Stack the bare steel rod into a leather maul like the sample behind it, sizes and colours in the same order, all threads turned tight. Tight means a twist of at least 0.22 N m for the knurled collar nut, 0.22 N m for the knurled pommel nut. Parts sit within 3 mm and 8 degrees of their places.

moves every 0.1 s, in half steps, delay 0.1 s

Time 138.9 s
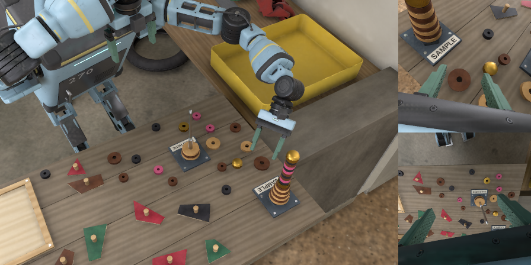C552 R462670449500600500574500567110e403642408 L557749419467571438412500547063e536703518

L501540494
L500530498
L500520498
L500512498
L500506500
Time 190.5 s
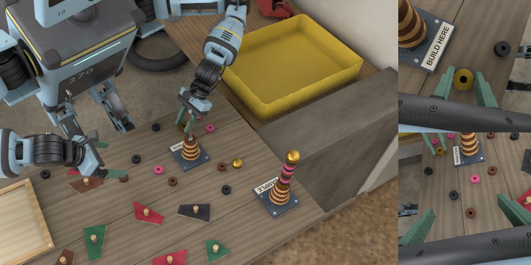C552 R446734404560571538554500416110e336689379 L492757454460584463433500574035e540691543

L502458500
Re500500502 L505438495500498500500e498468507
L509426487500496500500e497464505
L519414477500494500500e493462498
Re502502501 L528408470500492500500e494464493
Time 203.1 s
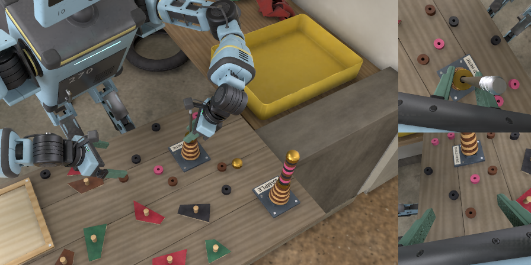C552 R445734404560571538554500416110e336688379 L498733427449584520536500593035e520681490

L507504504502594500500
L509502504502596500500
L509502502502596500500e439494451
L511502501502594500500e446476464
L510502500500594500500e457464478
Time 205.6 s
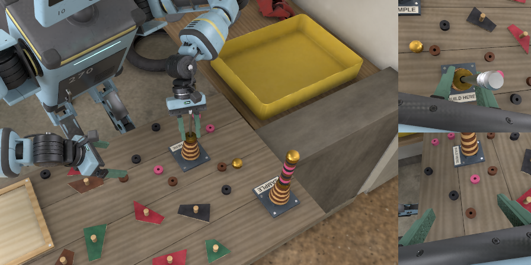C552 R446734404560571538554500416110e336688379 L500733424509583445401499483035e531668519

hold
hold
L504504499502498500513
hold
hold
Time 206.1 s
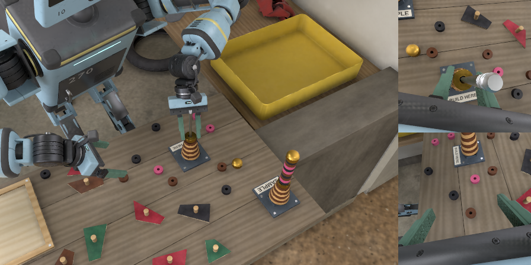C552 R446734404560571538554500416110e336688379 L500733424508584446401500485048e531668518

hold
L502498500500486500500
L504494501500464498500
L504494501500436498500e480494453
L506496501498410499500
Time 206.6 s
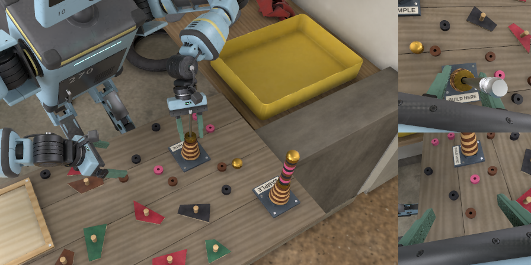C552 R446734404560571538554500416110e336688379 L501733424518584449406501467048e529666513

L507498502498396499500
L505496505498392499500
L504498507498390499500
L504500507498390499500e437496421
L502500510500392498500e437500429
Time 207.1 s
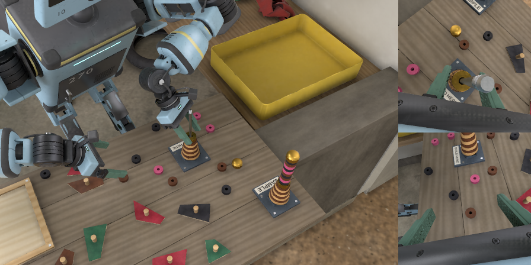C552 R446734404560571538554500416110e336688379 L502733425552584485473500404048e515665491

L500498508498392499500e445514437
L498500509498392499500e458530447
L498500509498394499500e471542456
L496500507498392499500e476546463
L493500506498392499500
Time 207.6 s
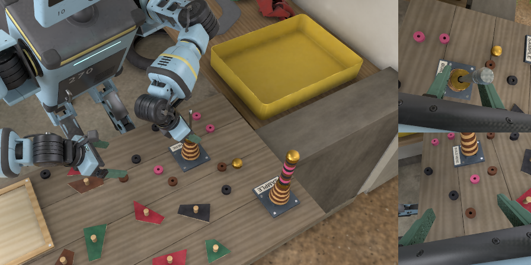C552 R446734404560571538554500416110e336688379 L502733427541584536567500426048e504673478

L493500504498394499500
L493502504498394500500e497530488
L492502502498392499500e508522498
L492500500498392499500e526516514
L492502500498392499500e545510530
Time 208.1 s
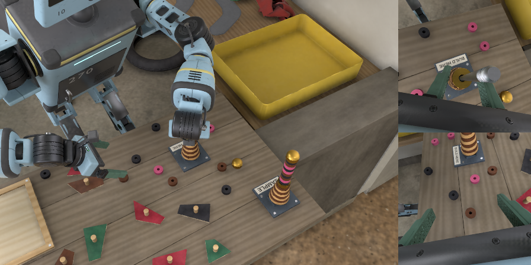C552 R446734404560571538554500416110e336688379 L500733428491584554599500516048e505681476

L493502498498392499500e560500551
L493504498500392498500
L494498493498392499500e571482577
L496502493498392499500e568476592
L496500493498392499500e564476600
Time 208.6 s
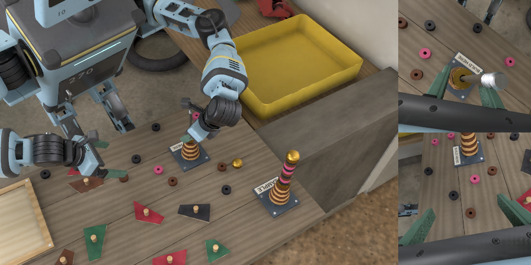C552 R446734404560571538554500416110e336688379 L498733427451584521539500592048e522678494

L498502492498392500500e552470601
L500500492498390499500e536456594
L502502493498402499500e524464583
L501500496498422500500
L501500498498448500500e507484535
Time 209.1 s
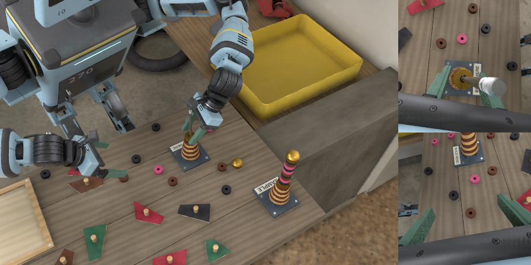C552 R445734404560571538554500416110e336689379 L498733425454584472448500586048e531669516

L501498498500478500500
hold
hold
hold
L500500500500500500477
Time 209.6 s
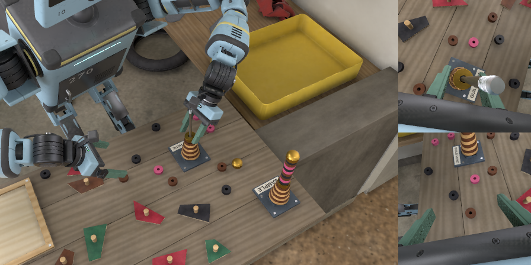C552 R446734404560571538554500416110e336688379 L498733425459584465435500576048e531669518

hold
hold
hold
L498502500500512500490
L499504502500532500490
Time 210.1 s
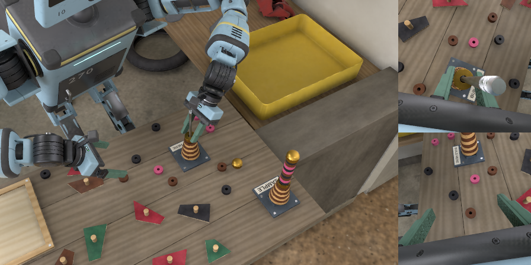C552 R446734404560571538554500416110e336688379 L498733425458584465436500577035e532670517

L499506502500556500500
L497506505500578500500e490540441
L499508506500590500500
L499508506502594500500
L501506506502594500500e455528410
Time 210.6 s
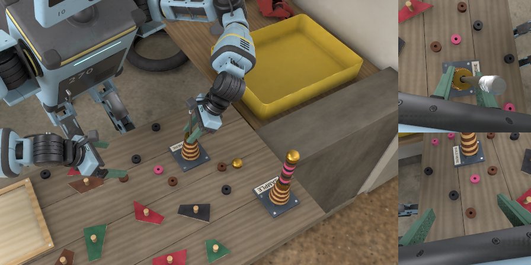C552 R445734404560571538554500416110e336689379 L498733426446584496493500600035e528679502

L503506505502596500500
L505506505502594500500e439516418
L505504505502594500500
L507504504500594500500e436504433
L509504504502594500500
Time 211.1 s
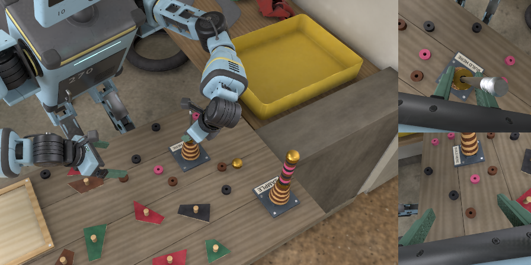C552 R445734404560571538554500416110e336688379 L498733428462584539572500569035e512683481

L509504504502594500500e444486456
L511502501502596500500e452470473
L512502499500596500500e464458486
L512502497502594500500e476464496
L512502497502594500500e491466504
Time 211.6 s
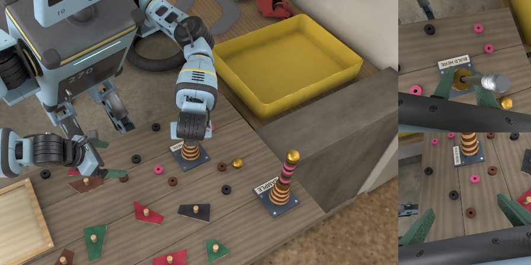C552 R445734404560571538554500416110e336688379 L500734428505584554599501489035e501676474

L511502495500594500500e503464514
L511502493500594500500e511464520
L509502494500594500500e517462527
L508502492500594500500e523462534
L506504492500594500500
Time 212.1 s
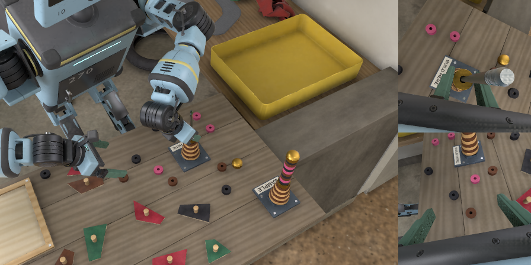C552 R445734404560571538554500416110e336688379 L502734427545584530556500417035e504666481

L504504491502594500500
L502504491502592501500
L500504492502592501500
L499506494504594501500
L499506494504594501500
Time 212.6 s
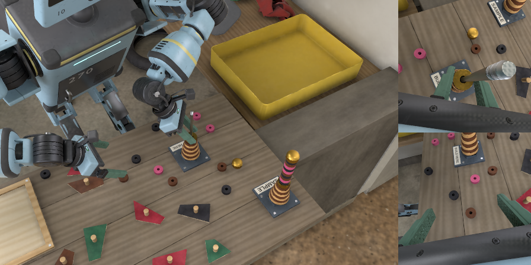C552 R445734404560571538554500416110e336688379 L502733425553583484472499404035e516662495

L499506496504594501500
L499506496504592501500e552512578
L498508499504592501500
L498508499504584499500
L498508500504568499500
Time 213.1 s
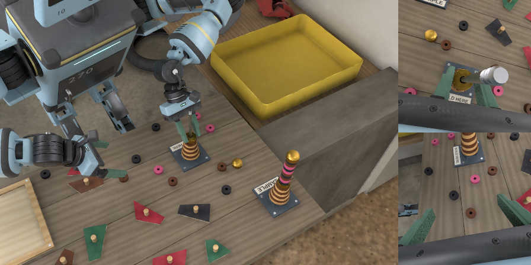C552 R445734404560571538554500416110e336688379 L501733424522584450409499459035e529666514

L500506500502544500500
L502506500502520500500
L504506499
hold
hold
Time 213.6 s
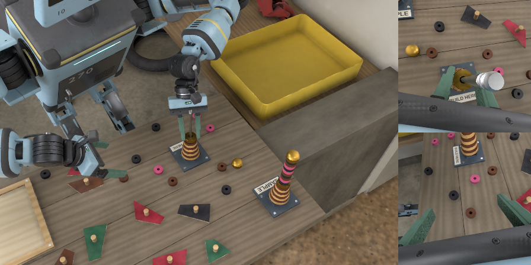C552 R445734404560571538554500416110e336688379 L500733424508583445401500486035e532668519

L504506499502498500513
hold
hold
hold
L502498501500486500500
